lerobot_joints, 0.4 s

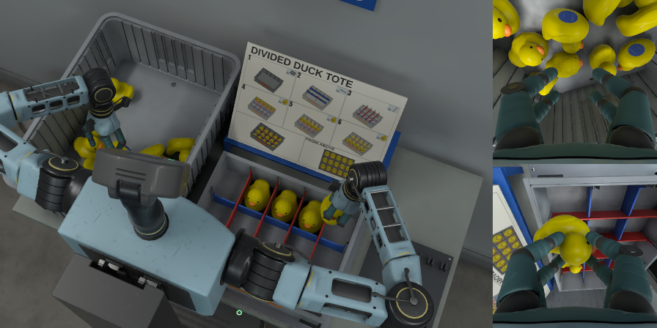R joints 30 85 -40 124 -89 80 36, 359 -306 183, -5 19 -98, -100 1 5, 26, tips 19 -20 130, 19 22 131, -19 22 131, -19 -21 131. L joints 46 83 -63 125 87 -91 112, 297 326 152, -28 0 -96, -32 -94 9, 44, tips 19 30 131, 19 -30 131, -19 -30 131, -19 30 131. Torso joints 680. Base. Camera -240 -343 1699, 37 18 -91, 40 -92 -1
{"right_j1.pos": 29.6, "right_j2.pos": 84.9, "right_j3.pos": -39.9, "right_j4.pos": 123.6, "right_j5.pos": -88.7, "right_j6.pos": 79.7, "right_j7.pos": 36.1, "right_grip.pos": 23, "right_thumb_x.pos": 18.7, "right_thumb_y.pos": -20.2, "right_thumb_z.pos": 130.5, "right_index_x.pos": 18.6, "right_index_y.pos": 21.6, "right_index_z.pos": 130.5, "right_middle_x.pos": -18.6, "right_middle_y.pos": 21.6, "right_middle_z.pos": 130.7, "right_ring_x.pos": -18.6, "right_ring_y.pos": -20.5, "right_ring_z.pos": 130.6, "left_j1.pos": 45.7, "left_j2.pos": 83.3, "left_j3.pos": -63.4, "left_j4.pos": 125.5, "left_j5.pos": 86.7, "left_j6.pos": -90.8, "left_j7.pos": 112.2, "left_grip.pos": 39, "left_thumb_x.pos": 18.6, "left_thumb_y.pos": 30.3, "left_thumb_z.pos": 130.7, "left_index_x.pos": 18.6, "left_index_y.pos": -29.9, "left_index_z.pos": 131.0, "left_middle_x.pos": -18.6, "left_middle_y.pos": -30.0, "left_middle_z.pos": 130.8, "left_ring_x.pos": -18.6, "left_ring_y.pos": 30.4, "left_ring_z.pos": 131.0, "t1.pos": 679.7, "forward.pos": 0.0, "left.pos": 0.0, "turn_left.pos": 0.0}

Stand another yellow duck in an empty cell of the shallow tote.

{"right_j1.pos": 29.5, "right_j2.pos": 82.6, "right_j3.pos": -41.2, "right_j4.pos": 120.7, "right_j5.pos": -93.4, "right_j6.pos": 84.9, "right_j7.pos": 34.6, "right_grip.pos": 10, "right_thumb_x.pos": 18.1, "right_thumb_y.pos": -8.5, "right_thumb_z.pos": 126.6, "right_index_x.pos": 19.6, "right_index_y.pos": 3.6, "right_index_z.pos": 123.5, "right_middle_x.pos": -18.1, "right_middle_y.pos": 2.1, "right_middle_z.pos": 123.2, "right_ring_x.pos": -17.6, "right_ring_y.pos": -2.5, "right_ring_z.pos": 123.6, "left_j1.pos": 46.1, "left_j2.pos": 81.6, "left_j3.pos": -69.6, "left_j4.pos": 124.0, "left_j5.pos": 81.8, "left_j6.pos": -89.7, "left_j7.pos": 124.9, "left_grip.pos": 39, "left_thumb_x.pos": 18.6, "left_thumb_y.pos": 30.7, "left_thumb_z.pos": 130.7, "left_index_x.pos": 18.6, "left_index_y.pos": -29.4, "left_index_z.pos": 130.7, "left_middle_x.pos": -18.6, "left_middle_y.pos": -30.2, "left_middle_z.pos": 130.8, "left_ring_x.pos": -18.6, "left_ring_y.pos": 30.5, "left_ring_z.pos": 131.1, "t1.pos": 681.4, "forward.pos": -0.2, "left.pos": 0.0, "turn_left.pos": 0.0}
